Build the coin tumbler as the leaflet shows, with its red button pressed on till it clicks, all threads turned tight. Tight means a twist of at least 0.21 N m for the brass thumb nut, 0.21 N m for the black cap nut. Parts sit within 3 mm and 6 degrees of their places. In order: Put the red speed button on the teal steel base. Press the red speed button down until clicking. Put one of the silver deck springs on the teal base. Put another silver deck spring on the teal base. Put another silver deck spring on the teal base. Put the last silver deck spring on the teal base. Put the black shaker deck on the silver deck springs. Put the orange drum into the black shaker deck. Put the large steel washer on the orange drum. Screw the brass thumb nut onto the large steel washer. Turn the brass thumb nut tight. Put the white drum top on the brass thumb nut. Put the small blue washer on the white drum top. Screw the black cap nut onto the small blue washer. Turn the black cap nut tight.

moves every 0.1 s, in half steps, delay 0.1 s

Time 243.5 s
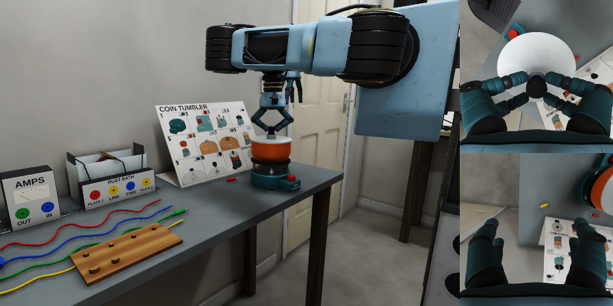C514 R559512525500600500439500421112t519434631i519566631m481566631r481434631e634474521 L534536470500600500401500486021t518518609i519482609m481481609r481518609e500480401

L501500496500396500500e502492500
L499498496500432500500
L499498496
hold
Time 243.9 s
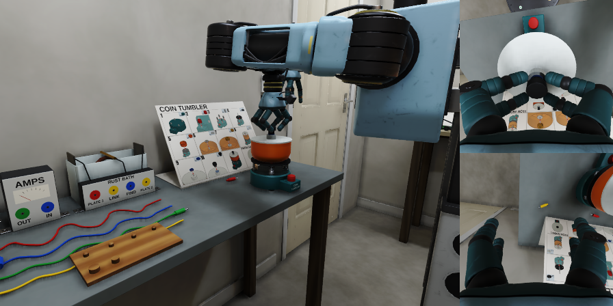C514 R559512525500600500439500421112t519434631i519566631m481566631r481434631e634474521 L534536470500600500423500436021t518518609i519482609m481481609r481518609e500479401

hold
hold
hold
Lt500495500i500505500m500505500r500495500
hold
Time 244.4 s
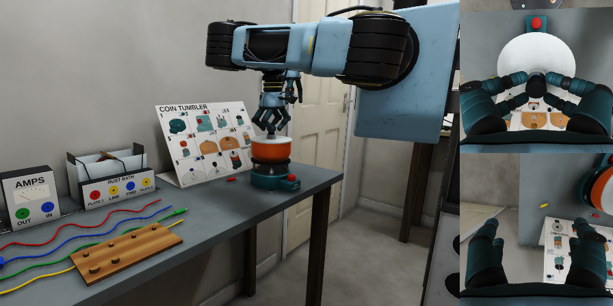C514 R559512525500600500439500421112t519434631i519566631m481566631r481434631e634474521 L534536470500600500425500433019t518518609i519482609m481482609r481518609e500479401

Lt500495500i500505500m500505500r500495500
Lt500495500i500505500m500505500r500495500
Lt500495500i500505500m500505500r500495500
L500500498502508500500t500495500i500505500m500505500r500495500
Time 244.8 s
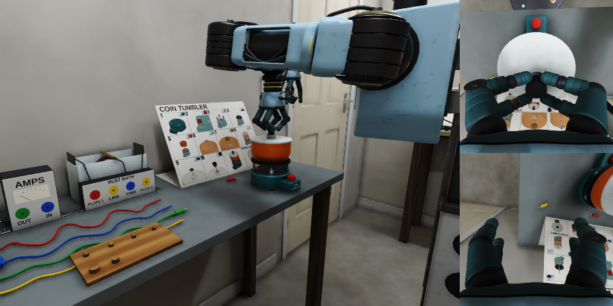C514 R559512525500600500439500421112t519434631i519566631m481566631r481434631e634474521 L534536470500600500425500434007t518511609i519488609m481488609r481512609e500479401

L500500498502546500500t501500500i500505500m500500499r500495500
L500500498502590500500i500505500m500499500r500495500
L500502498500624500500t500498499i500503498m500503498r500498498
L500502498500640500500t500494496i500506494m500508495r500494494
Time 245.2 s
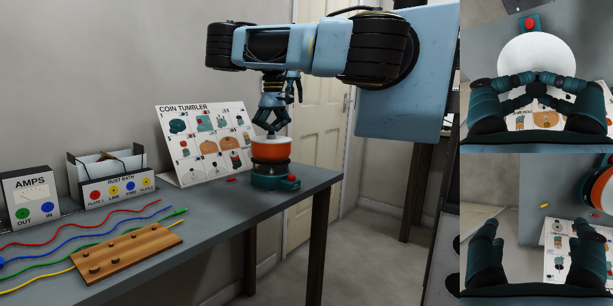C514 R559512525500600500439500421112t519434631i519566631m481566631r481434631e634474521 L534536470500600501406500467003t519511609i519492610m481488609r481509610e499479401

L500502498500646500500t500491494i500510491m500512491r500490491
L500500498500648500500i500511491m500512491r500489491
L500498498502648500500m500510493
L501498496502648500500t500494496m500509494
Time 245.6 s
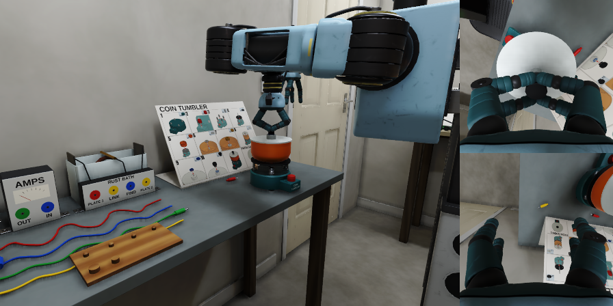C514 R559512525500600500439500421112t519434631i519566631m481566631r481434631e634474521 L534537470500600500411500547000t519506607i519494607m481494607r481507607e499481401

L501498496502648500500
L501498496502648502500
L501498496502648502500
L501498496502648502500
